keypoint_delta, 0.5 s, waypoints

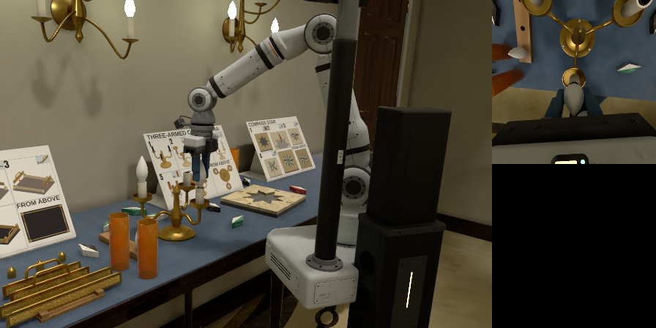R -119 337 1248, -1 100 0, 49 0 87, 34. Base. Camera 1333, 1 23 97, 100 -4 0

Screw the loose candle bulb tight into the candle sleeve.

R499500497488500518511501484 B500500500
